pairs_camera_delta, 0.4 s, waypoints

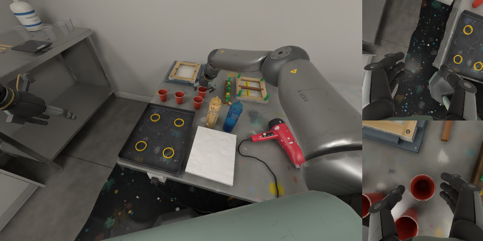R 139 -205 896, -5 20 98, 99 -8 7, 76, tips 0 -48 145, 23 46 147, 0 46 147, -23 46 147. L -439 -14 501, 1 26 97, 100 1 -1, 77, tips 0 48 145, 23 -46 147, 0 -46 147, -23 -46 147. Base. Camera 646, 0 -63 -78

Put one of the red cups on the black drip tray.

R: position x=+0 y=+18 z=+22 rotation rx=+0.1 ry=+0.2 rz=+0.4 grip=-10 thumb thumb_x=+0 thumb_y=+4 thumb_z=+0 index index_x=+0 index_y=-5 index_z=+0 middle middle_x=+0 middle_y=-5 middle_z=+0 ring ring_x=+0 ring_y=-5 ring_z=+0 | L: position x=+0 y=+0 z=+0 grip=+1 thumb thumb_x=+0 thumb_y=+0 thumb_z=+0 index index_x=+0 index_y=+0 index_z=+0 middle middle_x=+0 middle_y=+0 middle_z=+0 ring ring_x=+0 ring_y=+0 ring_z=+0 | base forward=+0 left=+0 turn_left=+0.0
